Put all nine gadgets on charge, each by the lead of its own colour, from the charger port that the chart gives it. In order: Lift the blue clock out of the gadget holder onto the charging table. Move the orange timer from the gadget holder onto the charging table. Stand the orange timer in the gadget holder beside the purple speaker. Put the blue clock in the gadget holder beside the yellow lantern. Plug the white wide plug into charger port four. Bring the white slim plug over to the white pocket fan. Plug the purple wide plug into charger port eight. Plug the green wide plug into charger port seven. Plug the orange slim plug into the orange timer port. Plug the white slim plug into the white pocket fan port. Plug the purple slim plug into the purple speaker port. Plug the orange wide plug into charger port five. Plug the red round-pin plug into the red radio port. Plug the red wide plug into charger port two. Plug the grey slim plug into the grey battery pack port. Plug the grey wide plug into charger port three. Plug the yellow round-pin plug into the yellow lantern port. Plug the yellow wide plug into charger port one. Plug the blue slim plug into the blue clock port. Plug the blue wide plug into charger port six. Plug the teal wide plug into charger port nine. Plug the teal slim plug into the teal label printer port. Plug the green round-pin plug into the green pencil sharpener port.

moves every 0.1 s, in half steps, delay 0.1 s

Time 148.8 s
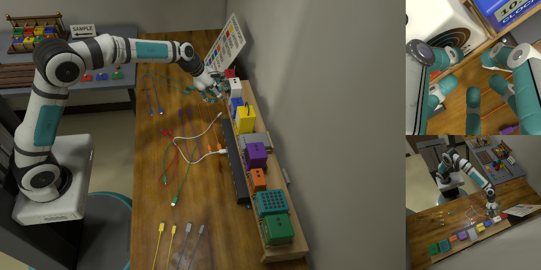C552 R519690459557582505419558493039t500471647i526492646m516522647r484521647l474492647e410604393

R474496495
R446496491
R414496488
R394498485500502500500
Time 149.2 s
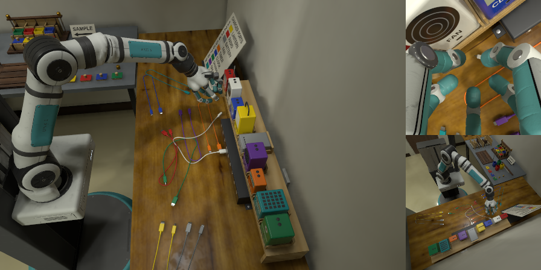C552 R508689458558582505419558493038t500473647i526492646m516522647r484521647l474492647e402600390

R406498486
R432498488500500502500
R464500493500498502500
hold
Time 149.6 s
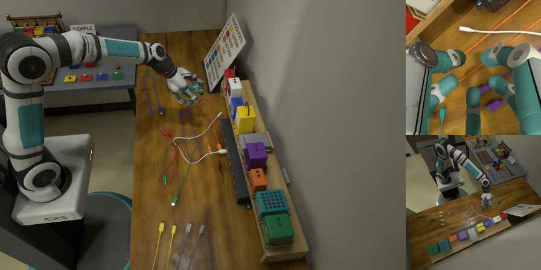C552 R493689455558582505419558493038t500473647i526492646m516522647r484521647l474492647e394595385

hold
hold
B500501500
B500509500
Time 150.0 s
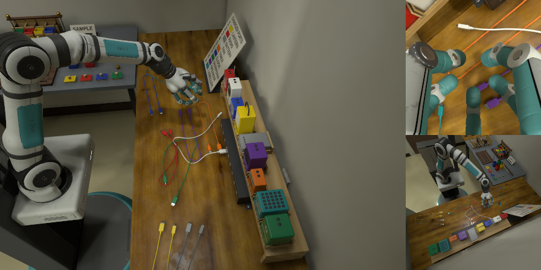C552 R493689456557582505418557493038t500473647i526492646m516522647r484521647l474492647e394595385

B501523500
B501534500
B500535500
B500525500
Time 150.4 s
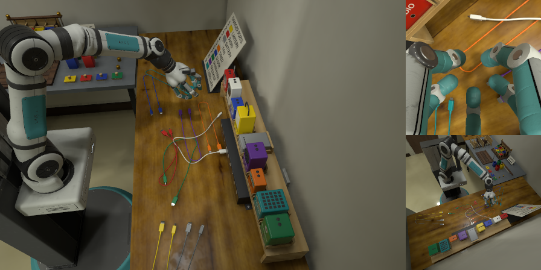C552 R491690468557582505418557493038t500473647i526492646m516522647r484521647l474492647e392595397

hold
hold
hold
hold
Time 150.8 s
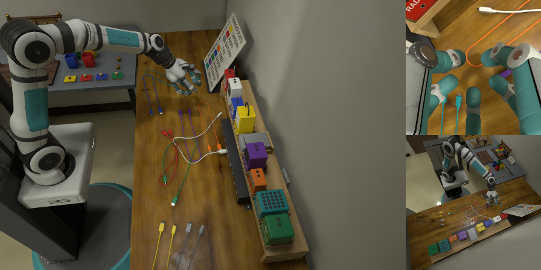C552 R491689469557582505418557493038t500473647i526492646m516522647r484521647l474492647e392595399

hold
hold
hold
R496500496508512502500
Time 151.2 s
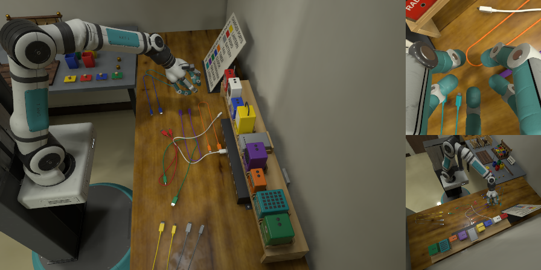C552 R491689470557582505418557493038t500473647i526492646m516522647r484521647l474492647e392595399

R494504494516526504500t500496500i504499500m502503500r498503500l496499500
R492508494524542507500t500493500i507498500m504506500r496506500l493498500
R490508494530552509500m504505500l494498500
R490508494532558509500
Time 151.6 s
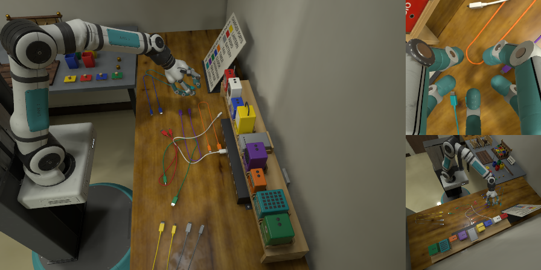C552 R489692469554584502420550532050t500467647i531490646m519527647r481526647l469490647e393595400

R492506492532558509500
R492506492532558509500
R492506494532560507500
R492506494530560507500
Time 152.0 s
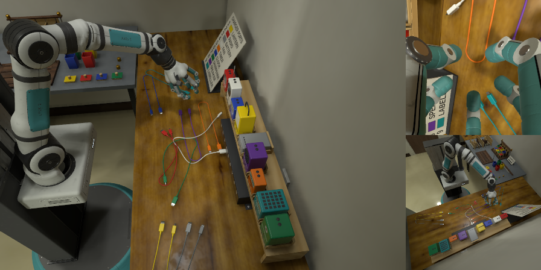C552 R488693468550587500438535570052t500466647i532490647m520527647r480527647l468490647e394596401

R492506494530560507500
R494504494530560507500
R494504496528562507500
R494504494526562507500
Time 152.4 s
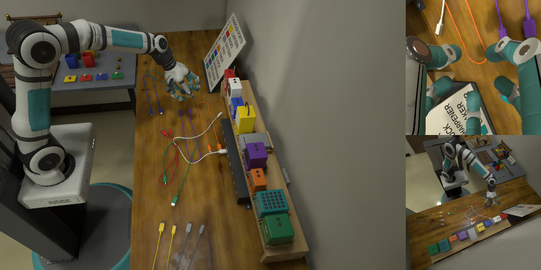C552 R487695467544590498476514596052t500466647i532490647m520527647r480527647l468490647e395596401

R494506494526562507500
R494504494526562505500
R494504494526562505500
R494504494524562505500
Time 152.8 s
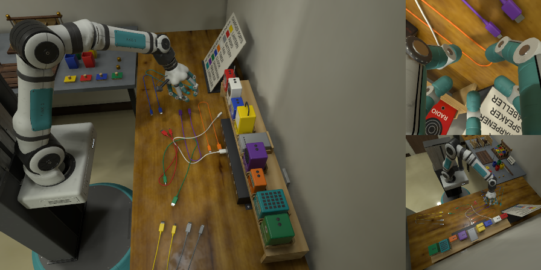C552 R485697466539592496523495597052t500466647i532490647m520527647r480527647l468490647e396597402

R494504494524562505500
R494504496524564505500
R494504496522564505500
R494504496520564505500
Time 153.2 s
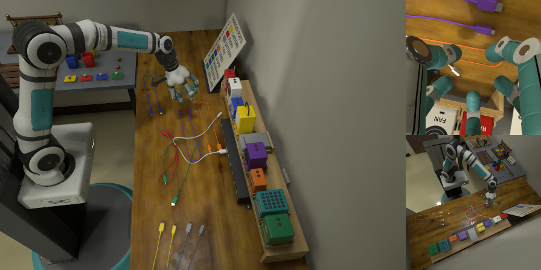C552 R484698466533594494566481573052t500466647i532490647m520527647r480527647l468490647e397598403

R494504494520564505500
R492504494520564505500
R494504494518564504500
R494504494518564504500
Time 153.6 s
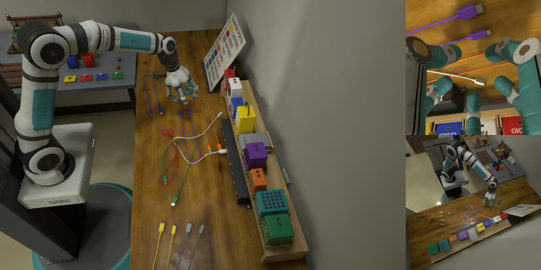C552 R483699465527596493592477530052t500466647i532490647m520527647r480527647l468490647e399599404

R494504494516564504500
R494504494514566504500
R494506494514566504500
R492506494514566504500
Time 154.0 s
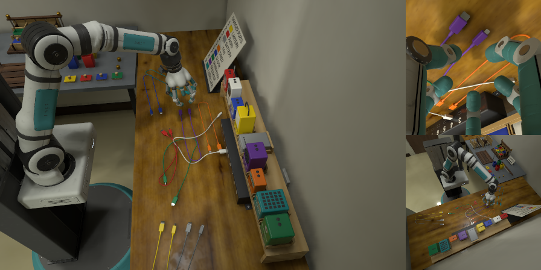C552 R482701464520598493596479480052t500466647i532490647m520527647r480527647l468490647e401600404

R494504494512566504500
R494504494512566506500
R492506494510566506500
R492506494508566504500
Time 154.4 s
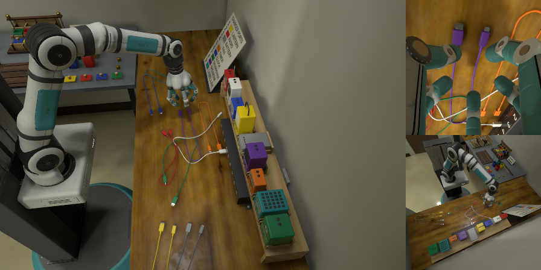C552 R480703463512599493574486434052t500466647i532490647m520527647r480527647l468490647e403600405

R492508494508566504500
R492508492506566506500
R490508492504566506500
R492506492502554504500
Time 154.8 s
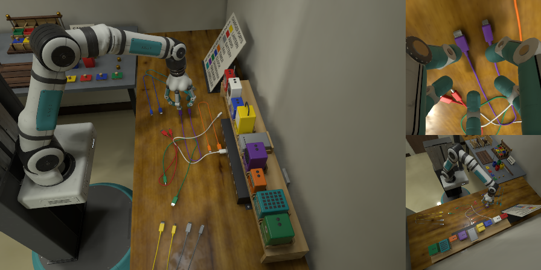C552 R479705462504600493533492406052t500466647i532490647m520527647r480527647l468490647e405602405

R494506494502538504500
R496502496502520502500
hold
hold
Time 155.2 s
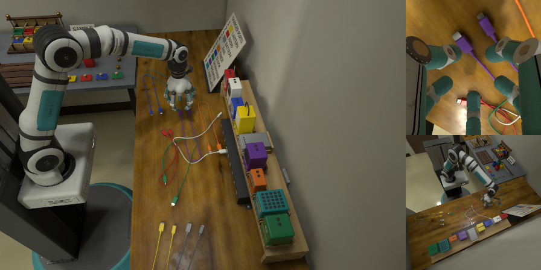C552 R478706461501600493516493401052t500466647i532490647m520527647r480527647l468490647e405602405

hold
R494522498508498498500t500502500i498500500m499498500r501498500l502500500
R492546496514498496500t500503499i497501499m498497499r502496499l504501499
R494548496510498498500t500510496i487504495m491488494r509488494l514504494
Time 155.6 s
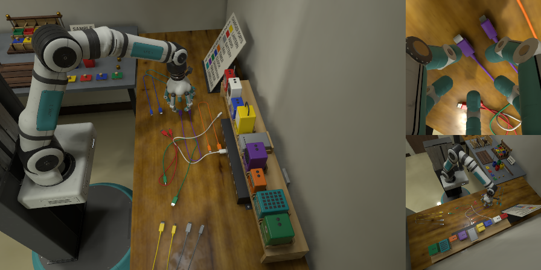C552 R477711461503600498516498401049t500468647i531490646m519526647r481526647l469490647e405602405

R496538498t500501500i498501500m499499500r501499500l501501500
R498528498502500500500t500505499i493502498m496494498r504494498l507502498
R498520498t500496502i505498503m503505503r496505503l494498503
R498514498i504499502
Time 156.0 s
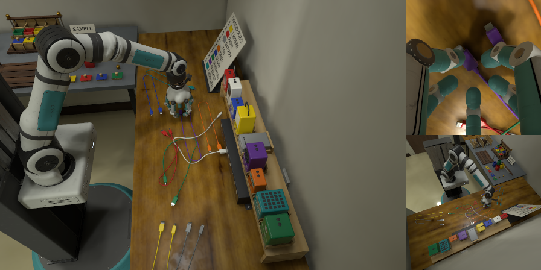C552 R477718461502600501517500401036t500472645i525492645m515521645r485520645l476492645e407603406

R498510498
R498508498
R498508498m501501500
R498508498
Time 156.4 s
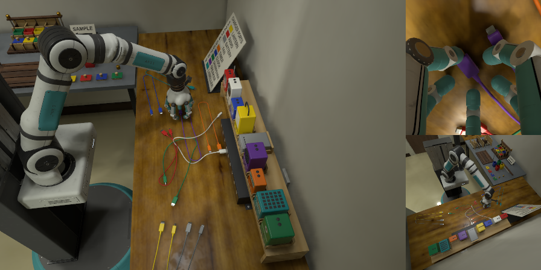C552 R477720461503600501517500401046t500468647i529491647m518525647r482525647l471490647e408603406

R500508496t500501500
hold
hold
R498506496500500500500t500499500i498500500m499499500r502499500l502501500
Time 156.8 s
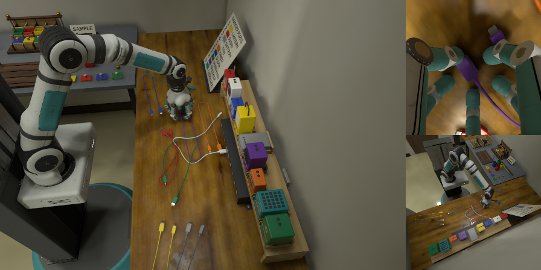C552 R477721461503600501517501401046t500469646i529491647m518525647r482524647l470490647e408604406

Ri495501500m497496500r504496500l505502500
hold
Ri495502500m497496500r503496500l505502500
R498506496500500500500t500499501i495502500m497496500r503496500l505502500
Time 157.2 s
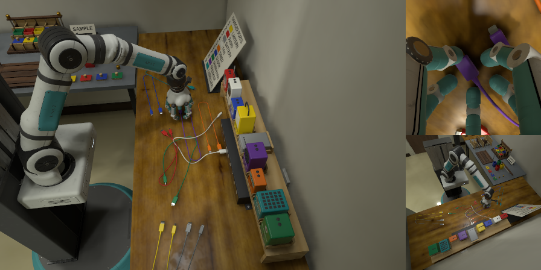C552 R477721461502600502517501401039t500468646i524492647m515521647r485521647l475492647e408604406

Ri495502500m497496500r503496500l505501500
R500506496500500502500i495502500m497496500r503496500l505501500
Ri495502500m497496500r503496500l505501500
R498506498500500502500i495502500m497496500r503496500l505502500
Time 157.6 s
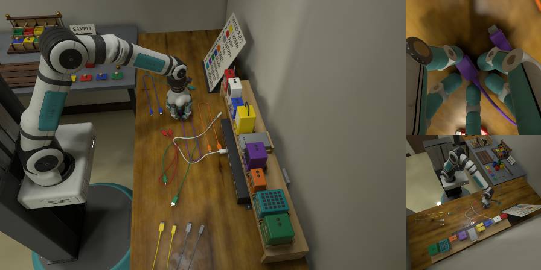C552 R477721461501600502517502402032t500468646i518494647m512517647r488516647l481494647e409604406

R498506498500500502500i494502500m497496500r503496500l505502500
R500506496500500502500m497496500r503496500l505502500
R498506496500500502500t500500501i498500499r502498500l503501500
Rt500502500i498501498m500499499r500499499l502500499
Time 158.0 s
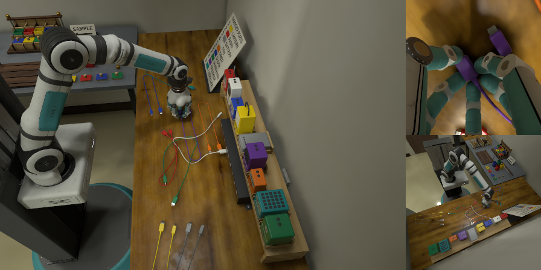C552 R477721461500600503517503402026t500468647i515495647m509513647r491512647l485495647e409604406

Rr500500499
Rm500500499l501500499
Ri498500499
R498504496t500502499i496500498m499498499r501499499l503500498
R498496496t500505498i492502496m496495497r504495497l507501496
R498488496t500506498i491502496l508502496
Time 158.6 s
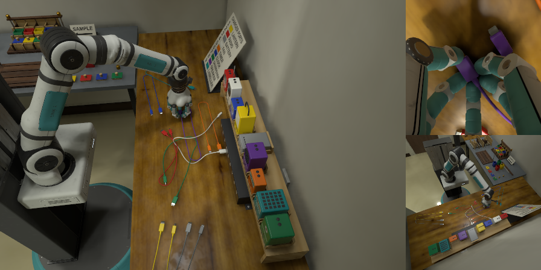C552 R477721461499600503517503402021t500470646i514497646m507510645r493510645l486496646e409604406

R498480498i491502495m497495497r503495497l508502496
R498476500r503496497
R498476500i491502496m497496498l508502496
R500480498t500502500r503496498
